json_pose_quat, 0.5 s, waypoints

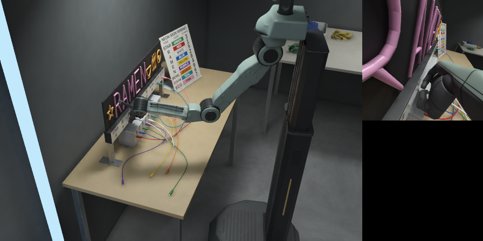R 748 -34 1010, 42 -10 -90, -17 -99 3, 0, tips 22 43 128, 25 67 132, 8 54 76, -14 51 68. Base. Camera 230 1709 2305, 11 -80 -59, -99 -14 0
{"arm": {"position": [0.748, -0.034, 1.010], "rotation": [0.032, 0.973, -0.079, 0.216], "gripper": 0.000, "thumb": [0.022, 0.043, 0.128], "index": [0.025, 0.067, 0.132], "middle": [0.008, 0.054, 0.076], "ring": [-0.014, 0.051, 0.068]}, "base": [0.000, 0.000, 0.000]}

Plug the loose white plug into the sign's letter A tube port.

{"arm": {"position": [0.750, -0.033, 1.010], "rotation": [0.032, 0.973, -0.077, 0.217], "thumb": [0.026, 0.061, 0.118], "index": [0.029, 0.047, 0.118]}, "base": [0.000, 0.000, -0.001]}
